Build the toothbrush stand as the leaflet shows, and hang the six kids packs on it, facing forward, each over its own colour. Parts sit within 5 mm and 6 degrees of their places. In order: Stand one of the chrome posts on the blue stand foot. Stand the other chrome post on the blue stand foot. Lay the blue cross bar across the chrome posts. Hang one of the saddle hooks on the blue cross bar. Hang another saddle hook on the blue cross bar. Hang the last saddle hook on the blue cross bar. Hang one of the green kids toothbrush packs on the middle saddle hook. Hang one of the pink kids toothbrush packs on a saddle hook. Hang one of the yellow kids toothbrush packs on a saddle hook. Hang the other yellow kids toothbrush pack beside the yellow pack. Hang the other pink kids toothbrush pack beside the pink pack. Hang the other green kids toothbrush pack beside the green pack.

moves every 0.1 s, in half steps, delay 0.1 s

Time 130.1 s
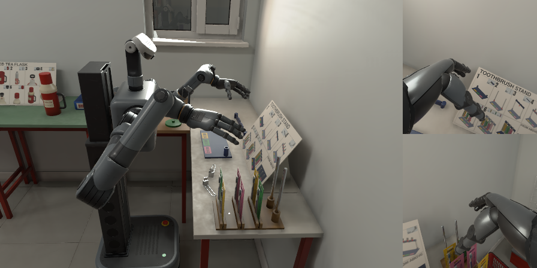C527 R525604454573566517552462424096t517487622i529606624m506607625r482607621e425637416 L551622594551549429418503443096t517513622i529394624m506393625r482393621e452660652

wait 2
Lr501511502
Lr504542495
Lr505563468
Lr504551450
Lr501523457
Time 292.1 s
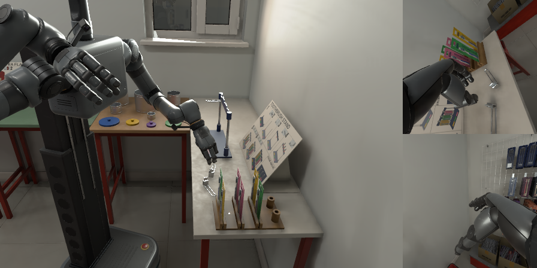C527 R455548390575566490521462410096t517487622i529606623m506607625r482607621e348580391 L511660498528595512455502589032t517477623i526429625m506430624r487460567e440624589

L491546484
L496526494
hold
hold
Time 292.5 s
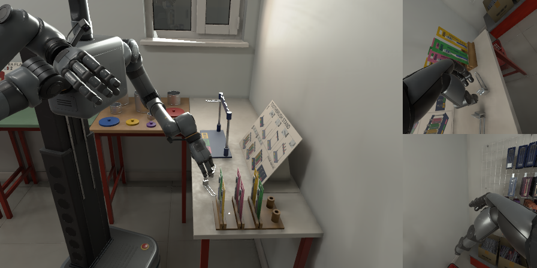C527 R455548390575566490521462410096t517487622i529606623m506607625r482607621e348580391 L508670493528595514456500590032t517477623i526429625m506430624r487460567e438627584

hold
L510520500500498502500t500498500i500503500m500503500
L518542499500494502500t500496500i500505500m500505500
L516552499m500505500
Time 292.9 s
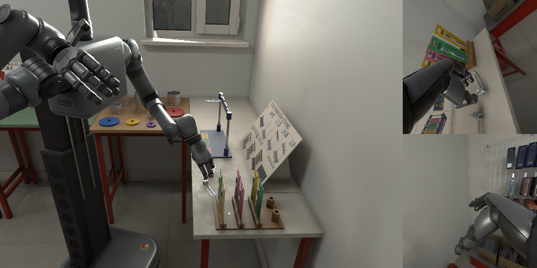C527 R455548390575566490521462410096t517487622i529606623m506607625r482607621e348580391 L509674493527595514455500589029t517476623i526431625m506431625r487460567e438627584

L510550502t500496500i500505500m500505500
L506542504t500497500i500505500m500505500
L504532504t500497500i500505500m500505500
L502518502t500497500i500505500m500505500
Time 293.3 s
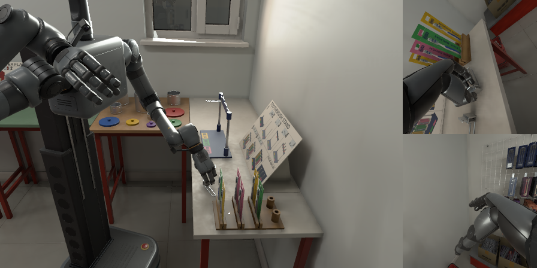C527 R455548390575566490521462410096t517487622i529606623m506607625r482607621e348580391 L512684493527595514453500588018t517472623i525437625m506438625r487460567e438628581

Lt500497500i500505500m500505500
Lt500501500i500505500m500505500
Li499505500m500505500
Li499506500m500505500
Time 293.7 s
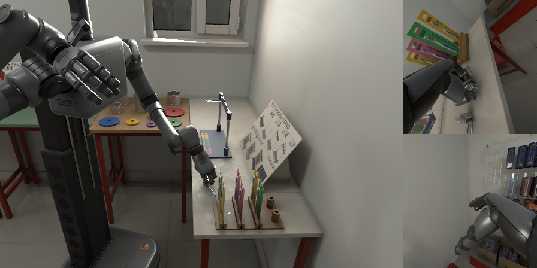C527 R455548390575566490521462410096t517487622i529606623m506607625r482607621e348580391 L512685493527595514454500589011t517471623i524443625m506444625r487460567e438629580

Lt501494499i500503499m500503499
L500496502t502478494i499509496m500508495r500500498
L502470500t504465485i499515492m500513491r500500497
L506442500500502500500t504466484i499518491m500513491r500500497
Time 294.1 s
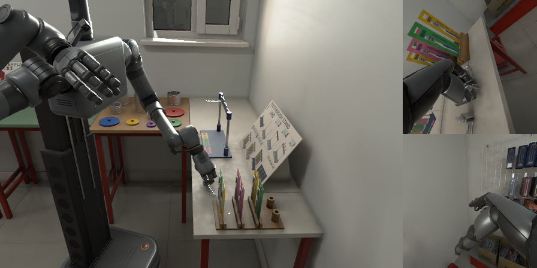C527 R455548390575566490521462410096t517487622i529606623m506607625r482607621e348580391 L512684493527595514453500589004t517467623i524444625m506450623r487460566e438629581

L522432503500508500500t504475490i498520491m500507497r500500497
L540442506500518500500t504481493i498523490m500504499r500500497
L566466509500530500500r500500497
L586492511500542502500t505479491i498524489r500500497
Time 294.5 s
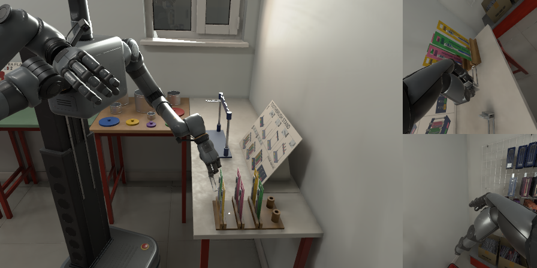C527 R455548390575566490521462410096t517487622i529606623m506607625r482607621e348580391 L518671494529595512463500593000t516463622i524442625m506453621r487460562e444625584

L597502516502554502500t505474489i498525488m500506497r500500497e604432508
L593504518500564502500t506471486i498527487m500507496e602424494
L565504516500570502500t506470485i498528486r500499498e585430485
L535502515500572502500t506468485i498530486m500509496e563448476
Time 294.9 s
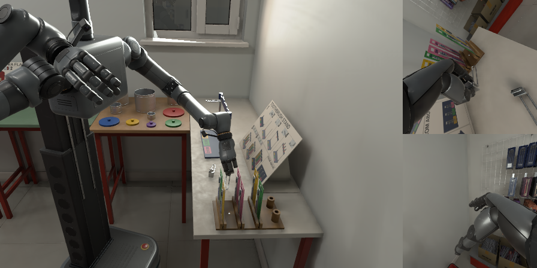C527 R455548390575566490521462410096t517487622i529606623m506607625r482607621e348580391 L537672497531595500505498600000t516463622i524442626m506454621r487460558e465611586

L518504513500574502500r500499499
L514506511498572502500
L514518509498564502500i498531484r500499499
L514530509500556500500
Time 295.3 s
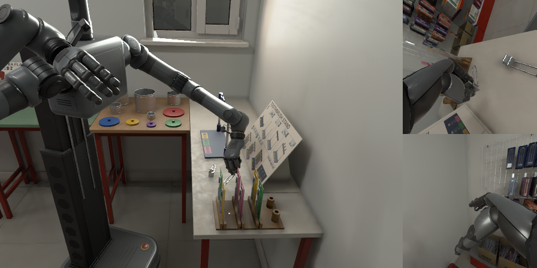C527 R455548390575566490521462410096t517487622i529606623m506607625r482607621e347580391 L541674499527595485555497583000t516463622i524442626m506454622r487458557e477603578

L508538504500534500500
L500538502500514500500
L498524502t507471486i498530485m500506496r500499500
Lt506474488i498528486m500504497
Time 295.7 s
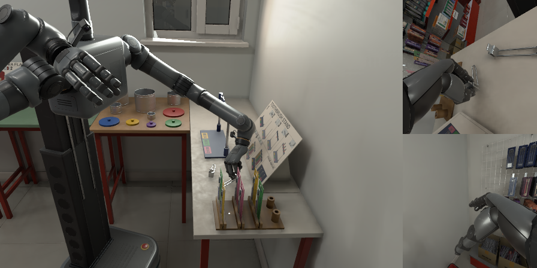C527 R455548390575566490521462410096t517487622i529606623m506607625r482607621e347580391 L543682499523595479572498569000t516463622i524442626m506454622r486458556e481602566

L500502502502500500500t505478491i498526488m500501499
Lm500501500
Lt505476489i498527487m500502499
Lt505476490i498526488m500502499
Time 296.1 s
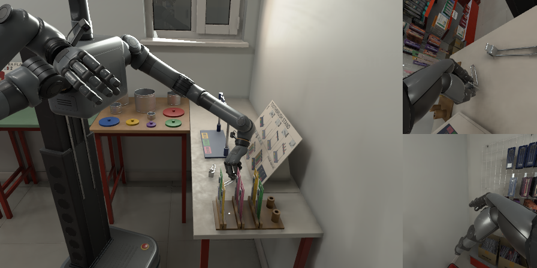C527 R455548390575566490521462410096t517487622i529606623m506607625r482607621e347580391 L543682499523595480572497569000t516464622i524442626m506454622r486457556e481602564

Lt505477491
L500502500m500501500
L500508500
L500510500500500498500t506475489i498527487m500501499
L500510500
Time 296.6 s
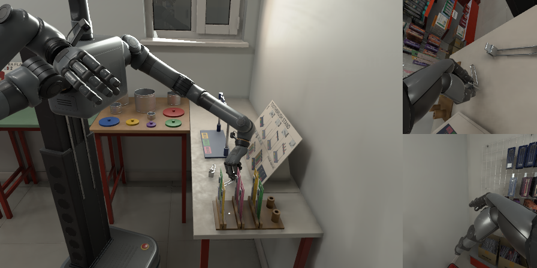C527 R455548390575566490521462410096t517487622i529606623m506607625r482607621e347580391 L543683499523595480572497569000t516464623i524443626m506454623r486457556e481602564

L500510500t506471486i498528486m500502498
L498512500t506467484i498530485m500504498
L500514500t507465482i498530484
L500498500i498528486
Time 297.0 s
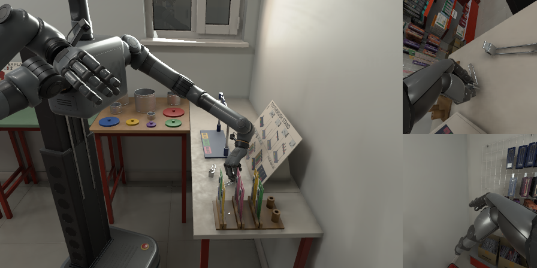C527 R455548390575566490521462410096t517487622i529606623m506607625r482607621e348580391 L542685499523595480572497569000t516465623i524443626m506455622r486457556e481603563

hold
Li498530484
hold
hold
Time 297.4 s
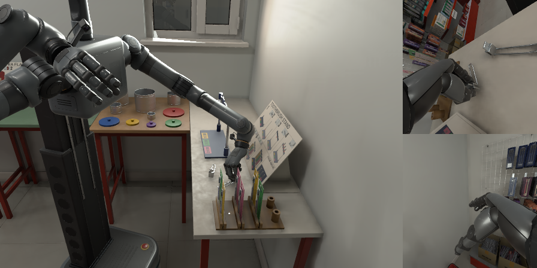C527 R455548390575566490521462410096t517487622i529606623m506607625r482607621e347580391 L542684499523595480572497569000t516465623i524443626m506455622r486457556e481603563

hold
L502500500t504479492i499518492m500501499
L502498500t500498500i500502500m500501500
Lt500501500i500499500m500499500
Lt500501500i500499500m500498500
L500500500498500500500t500501499i500499499m500497500
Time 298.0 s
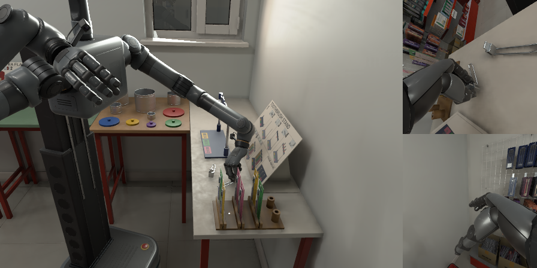C527 R455548390575566490521462410096t517487622i529606623m506607625r482607621e347580391 L543684499523595480572497569002t516467624i524442626m506454622r486457556e481603563

Lt500502499i500498499m500497500
L498500500500500500500t501507500i501492499m500487501r500501503
Lt501512500i501488499m500481502r500501505
Lt501509501i501491500m500482502r500501505
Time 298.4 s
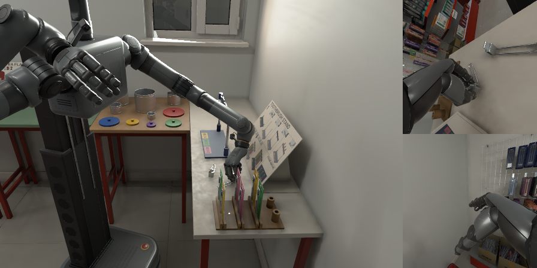C527 R455548390575566490521462410096t517487622i529606623m506607625r482607621e348580391 L543684499523595479572497569010t516470623i525438625m506449622r486457557e481603563

Lt500503500i500496500r500501505
L500494500t500498500r500501504
L500468500t500499500i500499500m500498500r500501504
L500442500500498500500m500498500r500501503
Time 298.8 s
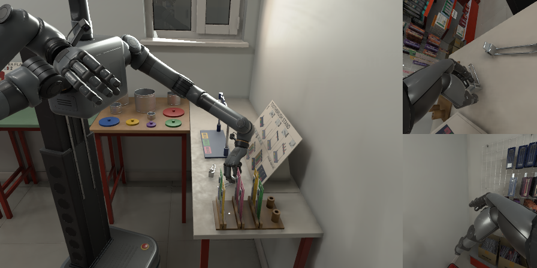C527 R455548390575566490521462410096t517487622i529606623m506607625r482607621e348580391 L542684499524595480572497569030t517477623i526430625m506431625r487459564e481603564

L500432502500490502500
L498436504502478504500
L498458504504458508500
L498482504504442512500
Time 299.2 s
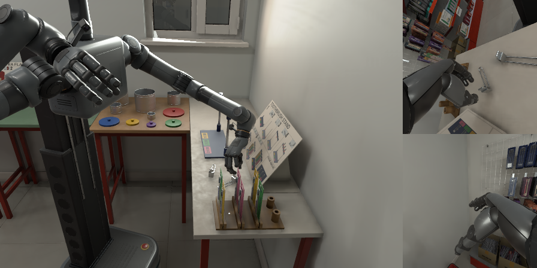C527 R455548390575566490521462410096t517487622i529606623m506607625r482607621e347580391 L542670500524595482566497575032t517477623i526429625m506429625r487460567e480600574

L498494502504432512500e482504541
L500496500504430512500
L500498500501428514500
L500498502499428514500
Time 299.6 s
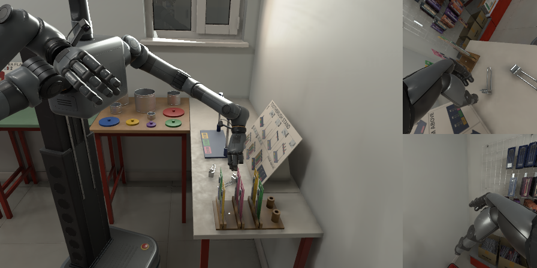C527 R455548390575566490521462410096t517487622i529606623m506607625r482607621e348580391 L542667501520598496524499597032t517477623i526429625m506429625r487460567e476601583

L500498502498428512500
L500498500498428512500
L500498502495428514500
L502498502494428512500
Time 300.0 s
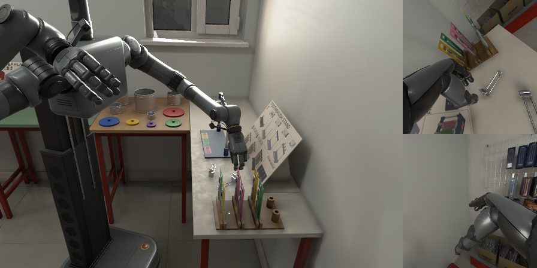C527 R455548390575566490521462410096t517487622i529606623m506607625r482607621e348580391 L542667501509600503470500595032t517477623i526429625m506429625r487460567e470605587

L502498502492428510500
L498498502492428510500
L498500504490430508500
L500500502490430506500
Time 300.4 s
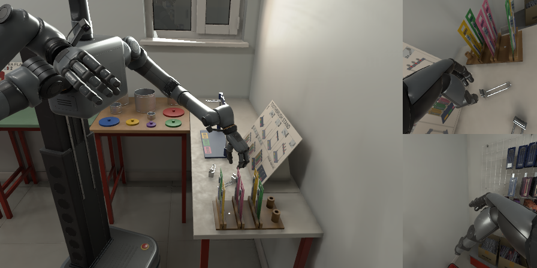C527 R455548390575566490521462410096t517487622i529606623m506607625r482607621e348580391 L542666502499600498425500566032t517477623i526429625m506429625r487460567e463613585

L500498502488428504500
L498498502488428504500
L496500504488428502500
L496500504488428500500
